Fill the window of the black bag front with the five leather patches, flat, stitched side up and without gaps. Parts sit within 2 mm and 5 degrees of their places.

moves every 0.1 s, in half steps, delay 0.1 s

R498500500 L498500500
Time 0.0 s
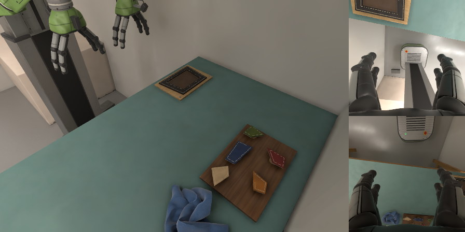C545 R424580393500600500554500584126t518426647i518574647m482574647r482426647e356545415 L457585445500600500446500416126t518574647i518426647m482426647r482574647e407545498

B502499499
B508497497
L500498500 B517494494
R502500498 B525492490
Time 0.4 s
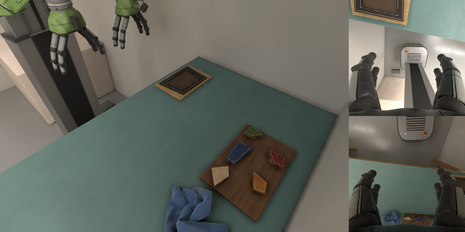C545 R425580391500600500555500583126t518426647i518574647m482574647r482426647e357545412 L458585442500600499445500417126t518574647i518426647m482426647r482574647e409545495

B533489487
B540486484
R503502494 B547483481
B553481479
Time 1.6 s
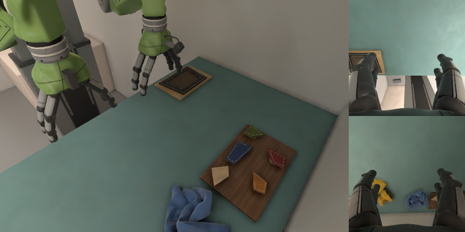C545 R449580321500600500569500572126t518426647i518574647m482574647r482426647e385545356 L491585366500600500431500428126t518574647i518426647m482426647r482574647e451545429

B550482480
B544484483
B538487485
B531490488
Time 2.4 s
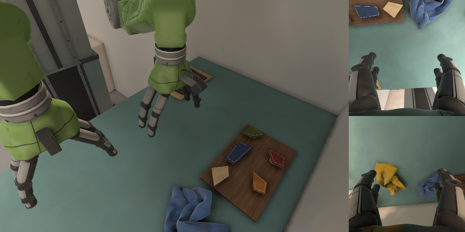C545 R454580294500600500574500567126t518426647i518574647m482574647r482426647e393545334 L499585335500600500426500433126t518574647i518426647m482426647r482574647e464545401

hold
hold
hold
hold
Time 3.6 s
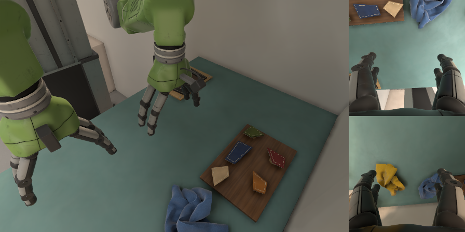C545 R454580295500600500574500567126t518426647i518574647m482574647r482426647e393545334 L499585336500600500426500433126t518574647i518426647m482426647r482574647e464545401

hold
hold
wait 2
L502500500500498500500t500499500i500501500m500501500r500499500
L513508494500486500500t500494500i500506500m500506500r500494500
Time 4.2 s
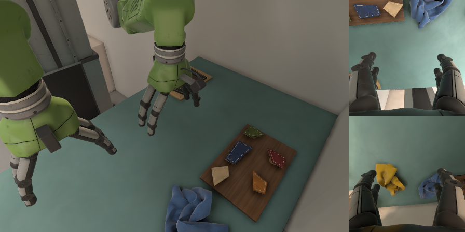C545 R454580295500600500574500567126t518426647i518574647m482574647r482426647e393545334 L499585336500600500426500433126t518574647i518426647m482426647r482574647e464545401

L529518489500470500500t500488500i500512500m500512500r500488500
L548530480500452500500t500488500i500512500m500512500r500488500
L563540474500438500500t500491500i500511500m500511500r500489500
L571544470500432498500t500494500i500511500m500511500r500489500
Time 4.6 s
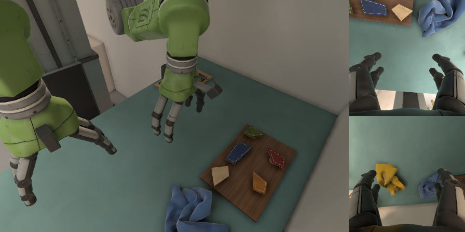C545 R454580295500600500574500567126t518426647i518574647m482574647r482426647e393545334 L508591332499600500450500413105t518561647i518440647m482440647r482560647e468550394

L573544469500430498500t500495500i500511500m500511500r500489500
L571544472498430498500t500495500i500511500m500511500r500489500
L571544472498430498500t500494500i500511498m500511498r500489498
L569544472500430498500t500492499i500511493m500511493r500489493
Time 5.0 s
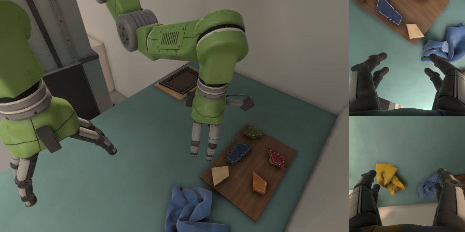C545 R454580295500600500574500567126t518426647i518574647m482574647r482426647e393545334 L523601326499600500498500400085t518554647i518453647m482453647r482547647e477557385

L571544472500428498500t500492499i500512488m500512488r500488488
L571544472500428496500t500491498i500512486m500512486r500488486
L571544470498428496500t500491495i500511490m500511490r500489490
L571544470498430496500t500491492i500509495m500509495r500491495
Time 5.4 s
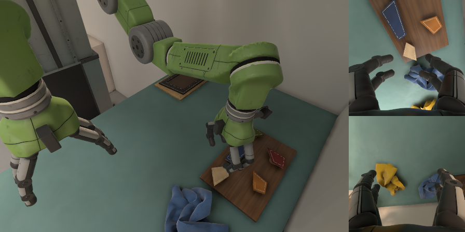C545 R454580295500600500574500567126t518426647i518574647m482574647r482426647e393545334 L538610320499600501547501412058t518543644i518469632m482469632r482531632e487560376

L571544472498430498500t500490488i500503498m500503498r500497498
L571542472500430498500t500489489i500503499m500503499r500497499
L571542472500430496500t500490493r500498500
L561538473498438496500i500501500m500501500r500499500
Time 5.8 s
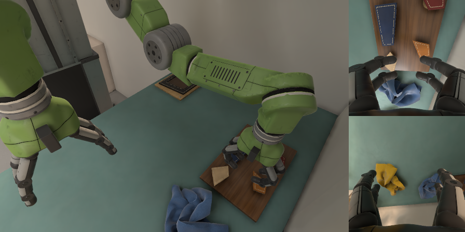C545 R454580295500600500574500567126t518426647i518574647m482574647r482426647e393545334 L553619313499600501583502444040t518529632i518473630m482473630r482527630e499557367

L552534478498446496500t500500503i500509497m500509497r500492497
L538522483498460496500t500507503i500501500m500501500r500499500
L525514491498472498500t500500499
L512506497498486498500t500496497
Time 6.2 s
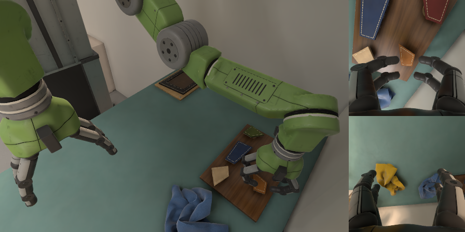C545 R454580295500600500574500567126t518426647i518574647m482574647r482426647e393545334 L562625310499600501596501472039t518532634i518476630m482476630r482524630e506553362

L504502500
hold
hold
L498498500
hold
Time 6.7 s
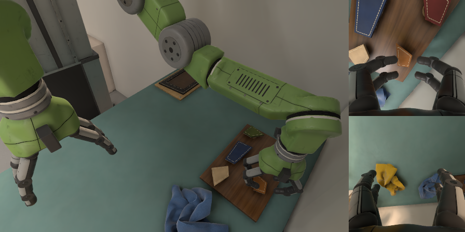C545 R454580295500600500574500567126t518426647i518574647m482574647r482426647e393545334 L562625309500600500597500474035t518526631i518475630m482475630r482525631e506552362

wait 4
L496496502
hold
hold
hold
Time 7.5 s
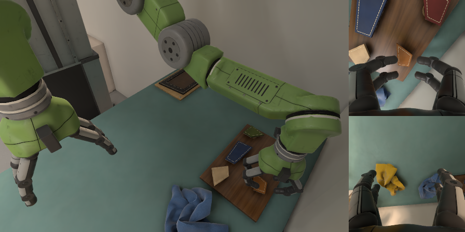C545 R454580295500600500574500567126t518426647i518574647m482574647r482426647e393545334 L562625309500600500596500474035t518526631i518475630m482475630r482525631e506553362

L495510507500498500500
L491518511
L489524513502498500500
L491520511502498500500
L495514507500498500500
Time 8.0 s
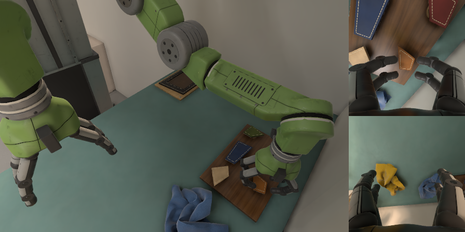C545 R454580295500600500574500567126t518426647i518574647m482574647r482426647e393545334 L561629311500600501597500475035t518526631i518475630m482475630r482525631e505554363

L496508502
L498504500
hold
L498500502
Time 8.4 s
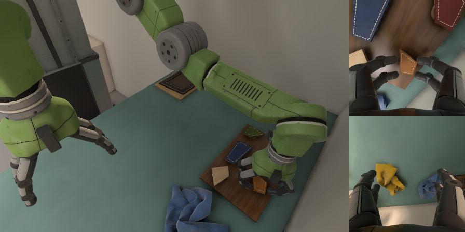C545 R454580295500600500574500567126t518426647i518574647m482574647r482426647e393545334 L560631311500600501597500476035t518526631i518475630m482475630r482525631e505555363

hold
hold
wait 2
Lt500494500i500505500m500505500r500495500
hold
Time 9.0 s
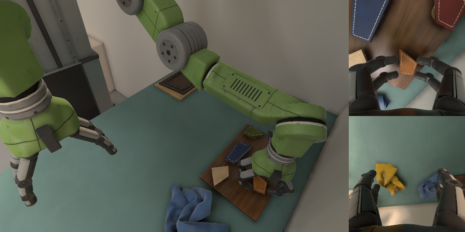C545 R454580295500600500574500567126t518426647i518574647m482574647r482426647e393545334 L560631312500600500597500476035t518526631i518475630m482475630r482525631e505555363

L498500500r500495500
Lt500497500i500505500m500505500r500495500
Lt500503500i500502500m500500501r500499500
Lt500501499i500503499m500503499r500497498
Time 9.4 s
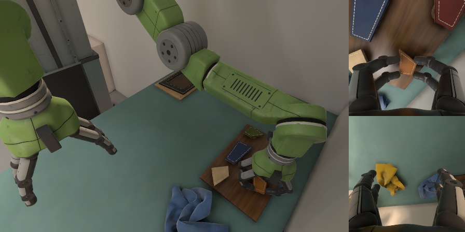C545 R454580295500600500574500567126t518426647i518574647m482574647r482426647e393545334 L560631311500600500597500476025t518521631i518479631m482479631r482521631e505555363

L498500502t500499498i500506497m500506497r500493497
Lt500496498i500507497m500507497r500492496
Lm500507497r500491496
Lt500499499i500504498m500505498r500494497
hold
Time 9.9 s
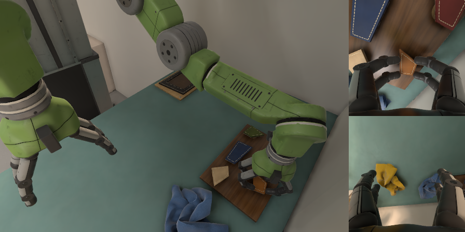C545 R454580295500600500574500567126t518426647i518574647m482574647r482426647e393545334 L560631312500600500597500476025t518521630i518480630m482479630r482522631e505555363

hold
Lr500493497
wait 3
Lt500499500
hold
hold
L498486502
L498472504
L496460521500494500500
